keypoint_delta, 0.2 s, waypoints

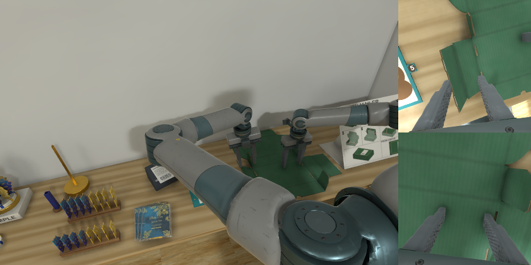R 385 842 817, 0 100 0, 98 0 22, 70. L 149 729 727, 14 99 2, 98 -15 10, 50. Base. Camera 1645, -5 60 80, 100 8 0

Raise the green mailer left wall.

R505483497500500500500500500 L454509490536479514543502504 B500500500
